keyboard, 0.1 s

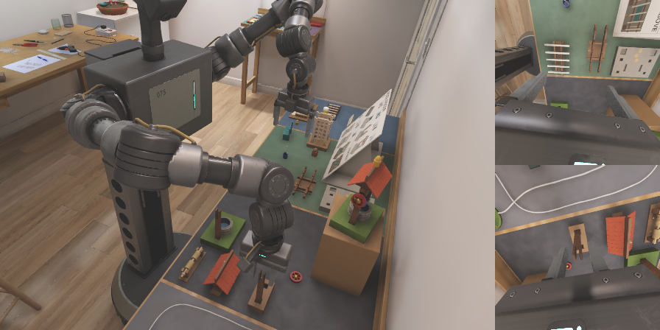R 78 699 488, 0 100 0, -92 0 39, 38. L 184 570 986, 0 100 0, 83 0 -55, 110. Base. Camera 823, 4 60 80, 100 -6 0

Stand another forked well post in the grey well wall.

R> f1
